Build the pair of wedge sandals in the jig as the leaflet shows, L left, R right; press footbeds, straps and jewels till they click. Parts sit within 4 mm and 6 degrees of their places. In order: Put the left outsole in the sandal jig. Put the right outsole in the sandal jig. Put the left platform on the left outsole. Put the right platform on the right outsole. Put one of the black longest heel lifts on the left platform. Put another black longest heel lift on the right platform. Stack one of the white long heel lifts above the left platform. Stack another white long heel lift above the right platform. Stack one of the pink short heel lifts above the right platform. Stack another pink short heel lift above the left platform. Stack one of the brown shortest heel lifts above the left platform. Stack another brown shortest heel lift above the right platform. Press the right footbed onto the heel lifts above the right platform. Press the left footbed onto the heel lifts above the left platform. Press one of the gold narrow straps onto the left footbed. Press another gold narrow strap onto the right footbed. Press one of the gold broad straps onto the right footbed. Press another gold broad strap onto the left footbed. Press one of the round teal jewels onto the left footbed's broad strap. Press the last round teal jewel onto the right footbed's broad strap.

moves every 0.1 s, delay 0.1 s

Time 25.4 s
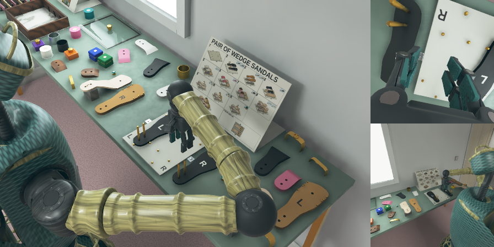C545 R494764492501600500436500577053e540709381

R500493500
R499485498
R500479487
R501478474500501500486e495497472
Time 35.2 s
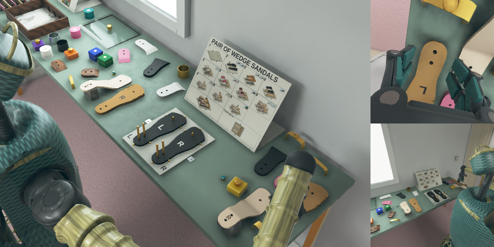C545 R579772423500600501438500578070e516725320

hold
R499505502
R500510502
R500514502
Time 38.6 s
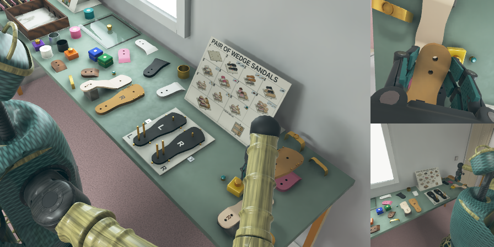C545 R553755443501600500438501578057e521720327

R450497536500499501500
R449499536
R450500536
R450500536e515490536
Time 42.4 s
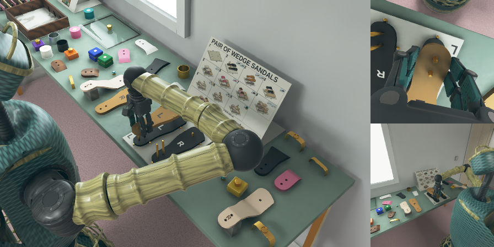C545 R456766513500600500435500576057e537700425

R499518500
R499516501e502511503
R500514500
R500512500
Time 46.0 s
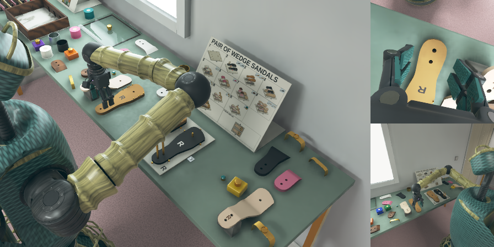C545 R410772561500600500434500575075e504698486

hold
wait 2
R500505499
R500511499
R499515499
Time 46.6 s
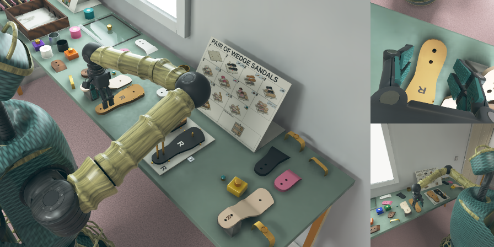C545 R410773560500600501434500575075e504698486

R499516499e502510502
R500514499
R500511500
R499508500
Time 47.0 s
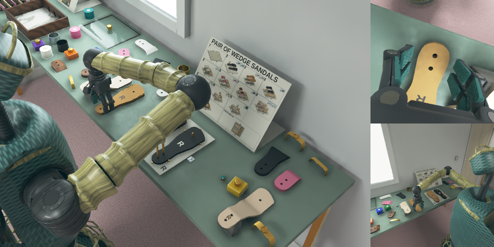C545 R410780560500600500434500575075e505701487

R499507500
hold
hold
R500500500500500500490
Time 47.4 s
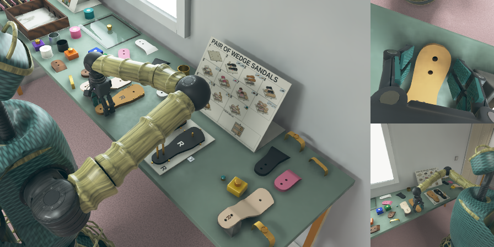C545 R410783560500600500434500575075e504702488

hold
hold
hold
R500500500500500500481
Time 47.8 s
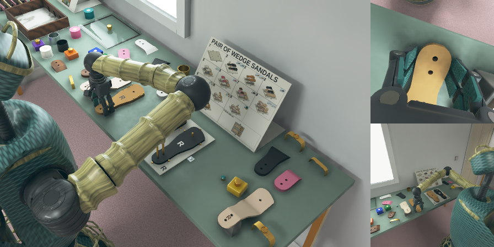C545 R410783560500600500434500575065e504702488

hold
hold
hold
hold
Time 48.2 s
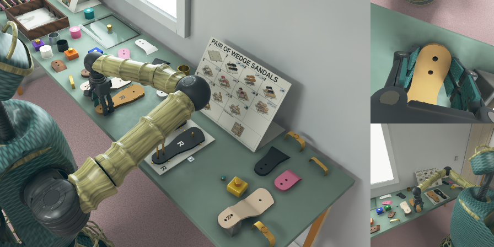C545 R410783560500600500434500575057e504702488

hold
hold
hold
R500500499
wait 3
R500493500e502500498
R500483499e502494496
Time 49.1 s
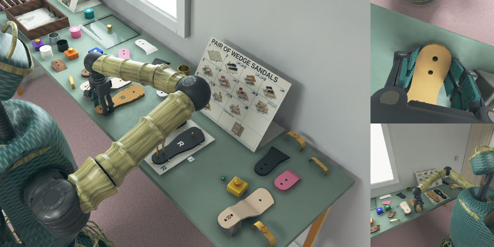C545 R410782560500600500434500575057e505702487

R503470497e503485492
R506461493e505478487
R516458483e514478476
R526461473e522481466
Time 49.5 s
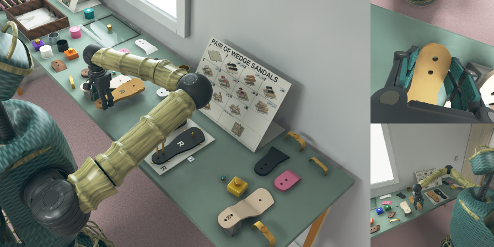C545 R412769557500600501434499575057e508694481

R534469465e529486457
R537478461e531490453
R539485459e531495450
R540490458e530498447
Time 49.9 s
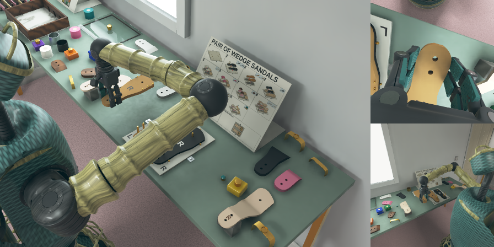C545 R425757544500600501434499575057e517690466

R541495457e529503445
R541497457e527504443
R541499458499501499500e525506441
R541500458e521507440
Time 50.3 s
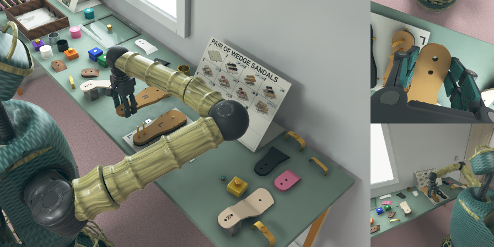C545 R445754523499600501434499575057e532692435

R541500457e519510437
R541500457e515509435
R539501459499501500500e511511437
R536501463e507511442
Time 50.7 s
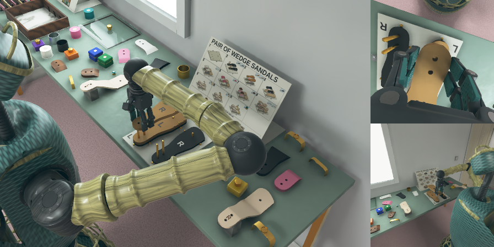C545 R462754504500600501435499576057e538696406

R531501468e504510450
R524501474e502509460
R515505485
R507508493
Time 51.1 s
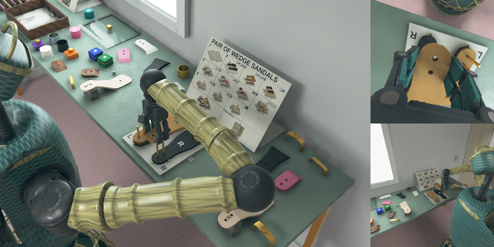C545 R474754491499600501436499577057e539701389

R502506498
hold
hold
R500502501
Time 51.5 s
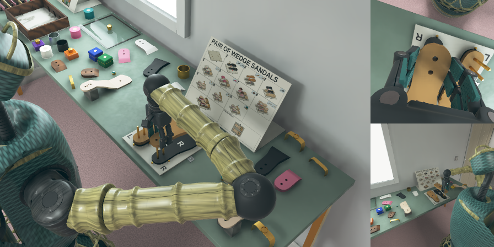C545 R475756490500600500436500576057e539701388

R500505502
R500507501
R500508501
R500508500
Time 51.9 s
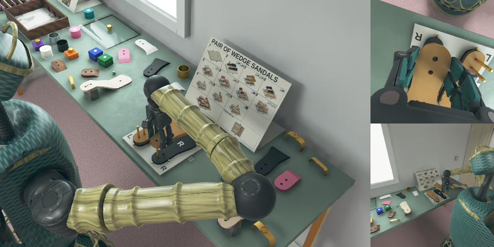C545 R475759491500600500436500576057e540702388

R500509500
R500512500e502509501
R500516501e502511503
R500518501e502510502
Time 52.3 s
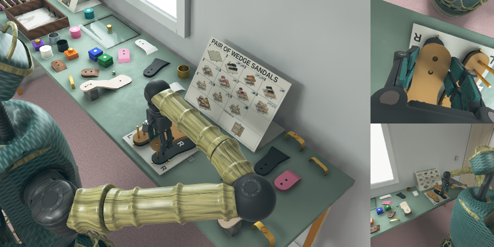C545 R476764491500600500436500577057e540706389

R500518500e501508501
R500518500501500499500e501508501
R500518500e501510502
R500516500
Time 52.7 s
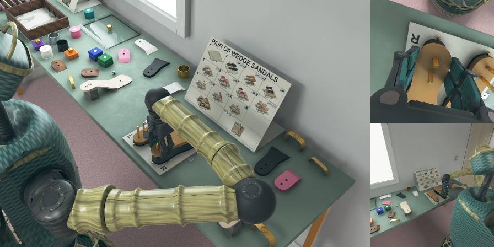C545 R476772491500600501436500576057e541710389

R500514501
R499511501
R500508501
R500504500
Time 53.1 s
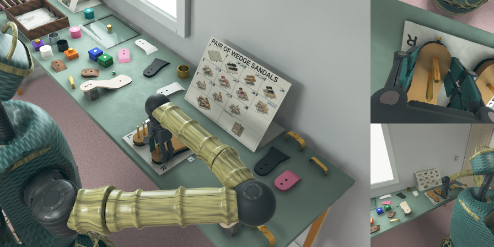C545 R475778491500600501436500576057e542712390

hold
hold
R500500500500500500514
hold
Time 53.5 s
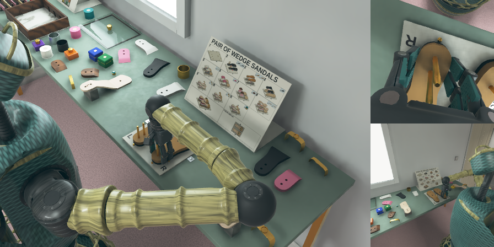C545 R475778491500600501436500576057e542712390

hold
hold
R499495501
R500488501
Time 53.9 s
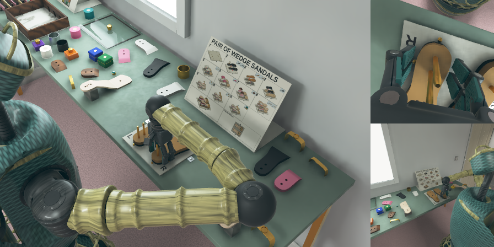C545 R476778491500600501436499576071e541711390

R500476501e499492498
R499463502e497485500
R497457512e496477511
R495458528e496476528
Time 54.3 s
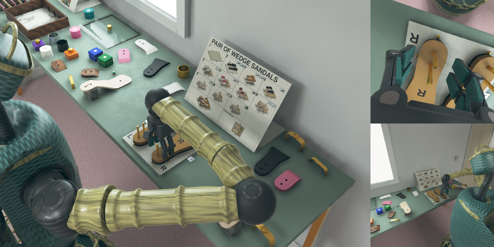C545 R476766492500600501436499577071e540705391

R493469544499499500500e496480545
R491486554499497500500e495487556
R490497559500496500500e493493560
R490500560501496500500e491497558
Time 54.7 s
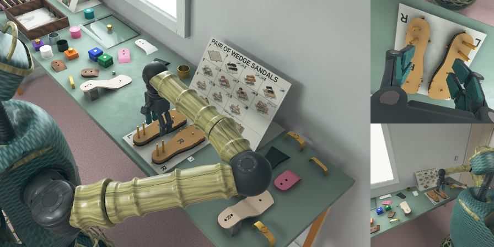C545 R473755512500600500433500575071e538698414

R490500561501495500500e488499558
R490501561501495500500e486500556
R490501560501495500503e484501554
R491501559501494499500e482502552
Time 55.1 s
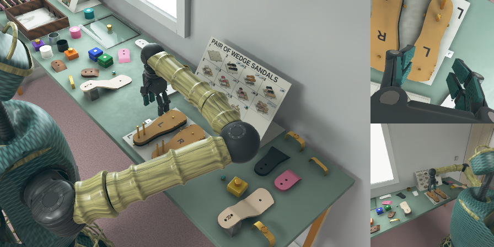C545 R469755535500600500429500571071e534698433

R491501560501494499500e479502552
R490501561501494500500e477503550
R490501561501494500500e475505549
R491501560501494500500e472504548
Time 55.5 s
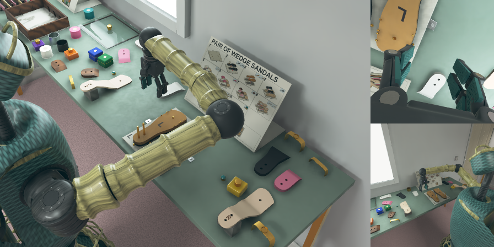C545 R466755561500600499423500564074e525698456

R491501561501494500500e470504546
R490501560502494499500e467505546
R490501560502495499500e464505545
R491501560501496499500e460506545
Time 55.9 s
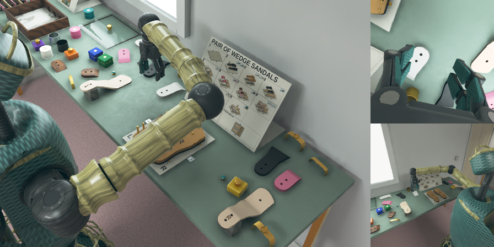C545 R462755588499600499418500557074e512700478

R491501559501496499503e457507544
R491502557502496499503e455507541
R493509549e458511537
R494520538501499499500
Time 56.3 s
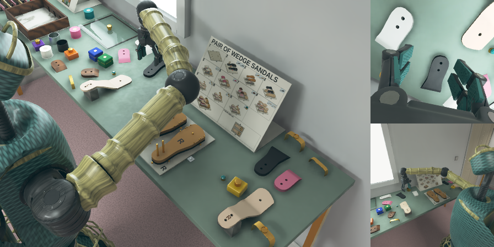C545 R458755616500600500414500551077e489705502

R497529526
R499533514
R500531505e501518502
R501523501501500500500
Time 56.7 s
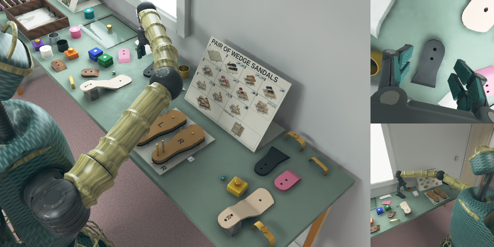C545 R457767625500600500414500551077e482712508

R501513500
hold
hold
R500500500
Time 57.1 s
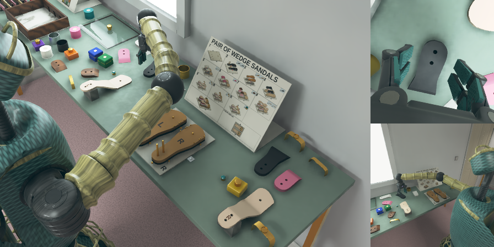C545 R457772626500600500414500551077e483714508

hold
R499503500
R499508500
R499513500
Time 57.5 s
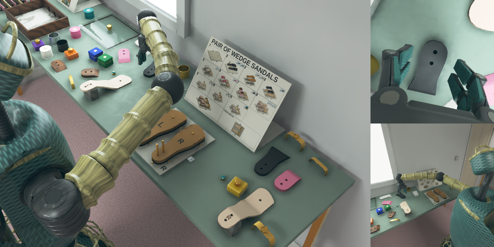C545 R457773626500600500414500551077e483714508

R499517501501500500500
R499516501e502512501
R500513500e502511500
R500510500
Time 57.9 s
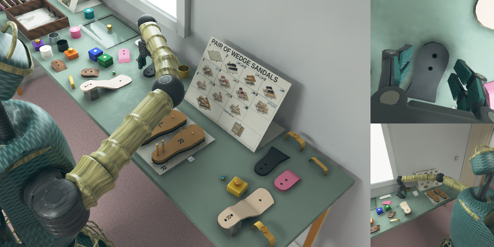C545 R456780626500600501414499551077e484719508

R500508499
R499505500
R500502500
hold
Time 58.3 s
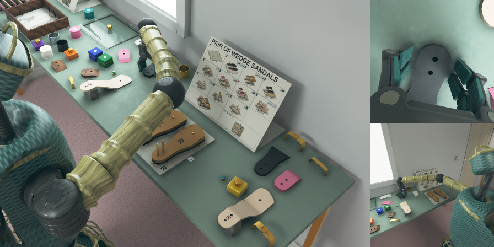C545 R456783626500600501414499551077e484720508

R500500500500500500488
hold
hold
hold
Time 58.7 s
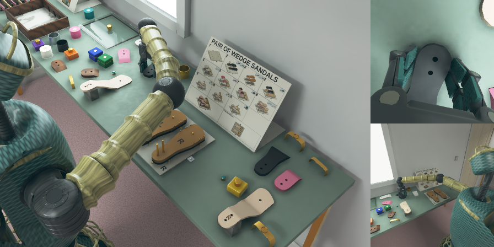C545 R456783626500600501414499551065e484720508

R500499500500500500481
hold
hold
hold
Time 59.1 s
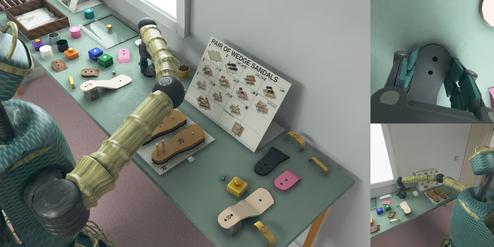C545 R456783626500600501414499551057e484720508

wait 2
R500492499
R500483499
R500469495e503485497
R500459489e509479491
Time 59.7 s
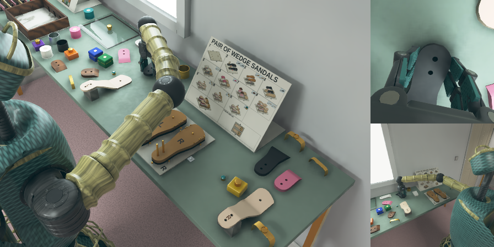C545 R456778626500600501414499551057e484716507

R500458474e522474480
R501462460e533474471
R501471449499501500500e539479464
R501479444499502501500e540483461
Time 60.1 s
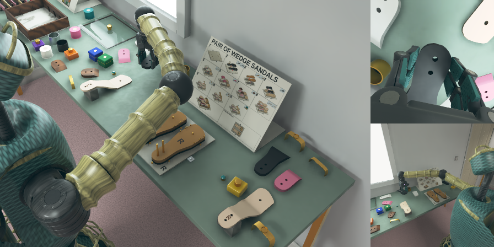C545 R456762615501600502414499551057e493707499

R501487441499504501500e539487459
R501491440498505501500e536490459
R501495440498506501500e533492459
R501498440499507500500e530492459
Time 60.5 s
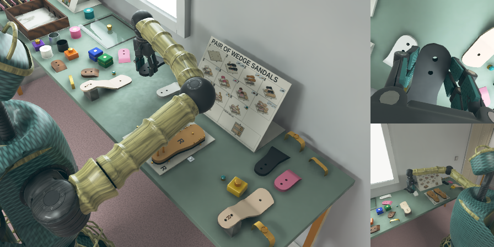C545 R456755587500600502417499556057e513699476

R501499439499507500500e528494458
R501500439498507501500e526496458
R500501439498508501500e524495457
R500500439499508501500e522496457
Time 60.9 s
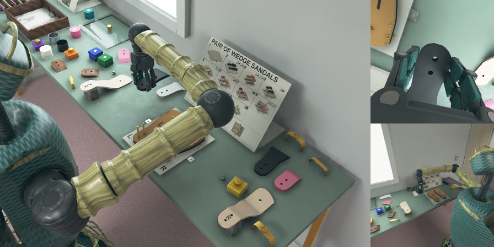C545 R456755561500600502424499565057e525697457

R500500439499507500500e521498456
R501501440499507500500e518497456
R501501443499506501500e515498457
R500500447498505501500e513498459
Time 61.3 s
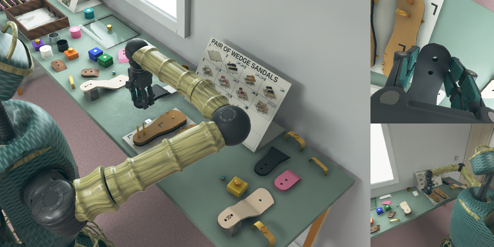C545 R456755537501600502431499572057e531695442

R500500454498504500500e510498465
R500501463499503500500e507499471
R500503476e506502480
R500504486
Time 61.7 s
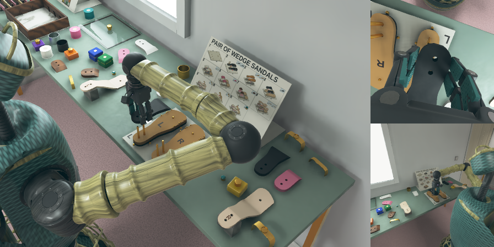C545 R456755517500600502435499576057e535695426

R500503494
hold
R500500500
R500500500
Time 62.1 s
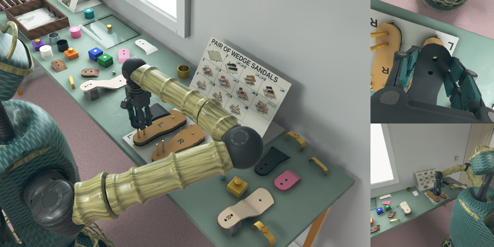C545 R456756513500600501435499576057e536695423

hold
R500503500
R500506501
R500507501499500500500
R499507500
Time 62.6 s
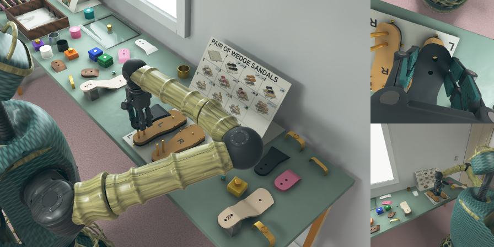C545 R456758513500600501435499576057e536696423

R499508500
R500510500e502508501
R500513500
R500517501
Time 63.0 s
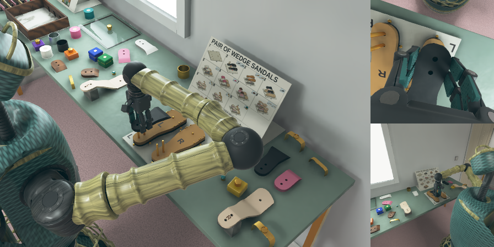C545 R456761513500600500435500576057e537698424

R500519500
R500518500e503513502
R500517500
R500515500
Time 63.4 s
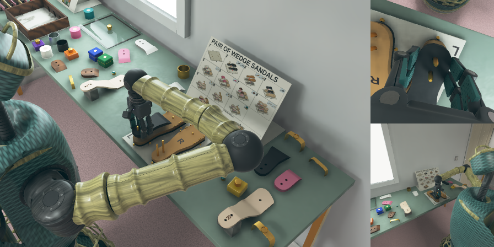C545 R456769513500600500435500576057e537702425

R499511500
R499508500
hold
R500501500
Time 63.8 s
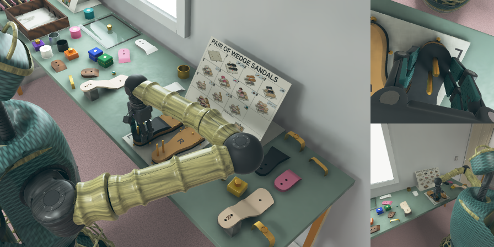C545 R456775513500600500435500576057e538705426

hold
hold
R500500501500500500514
hold
R500500500
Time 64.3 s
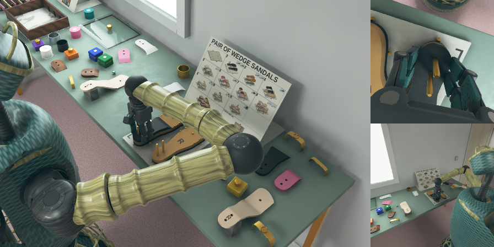C545 R456775514500600500435500576065e538705426

hold
R500498500
R499491500e500498499
R500481500e499493497
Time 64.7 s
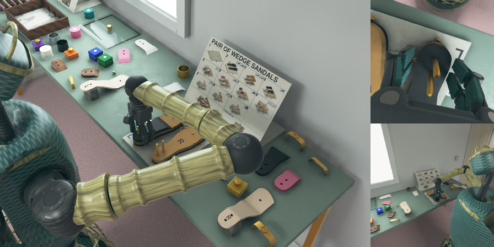C545 R456774514500600500435500576071e538704426

R504467499e498484492
R510458497e499480484
R527463492e503487469
R545476487e506498456
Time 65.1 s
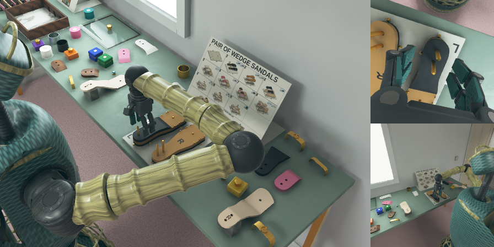C545 R459759512500600501435500576071e538698418

R557489483500499500500e508508448
R560497482500498500500e507514448
R560500482e504513451
R561500483499499499503e502512456
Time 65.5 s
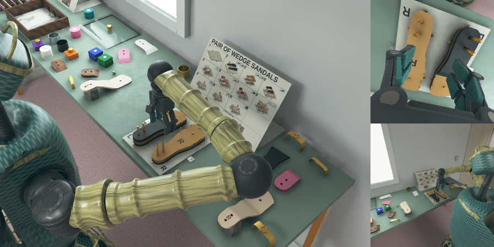C545 R484755505499600501434499575071e540703395

R561500483500498499500e500512459
R561501483500498499500e499511462
R561501482499498499500e498510466
R561501482499498499504e497508470
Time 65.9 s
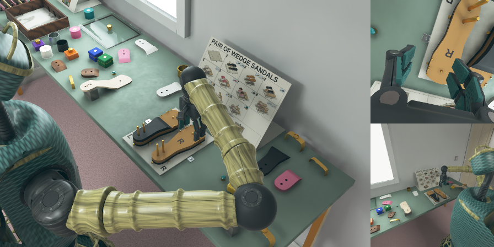C545 R507755498499600501432499574071e540706381

R561501483e497509473
R560500483500499499500e497508477
R561500483500498499500e497507480
R561500483500498499500e497505484
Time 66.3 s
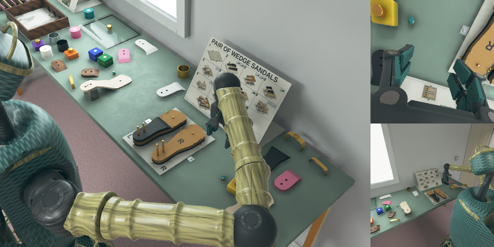C545 R537755488499600500430499572075e538711367

R559501484e498505489
R557503484500499499500e499506493
R548511487e500507496
R537522490
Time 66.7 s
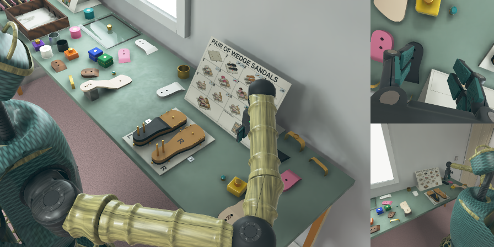C545 R560755481499600501429499570075e537713364

R523531495
R510534498
R502528500
R500518501e501510500
